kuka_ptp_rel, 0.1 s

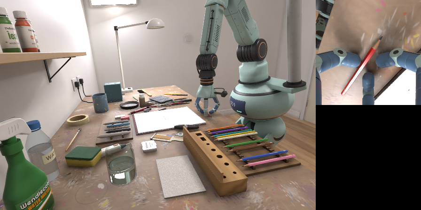R joints -24 23 131 -13 18 35, 299 149 4, -1 1 -100, 100 0 -1, 25, tips 0 -21 133, 18 10 132, -18 10 132. Torso joints 194. Base. Camera 669 903 328, -16 -94 -30, -98 19 -7

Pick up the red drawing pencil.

PTP_REL {A1 0.01, A2 0.15, A3 -0.01, A4 -0.10, A5 -0.16, A6 0.11}
GRIP(25.4)
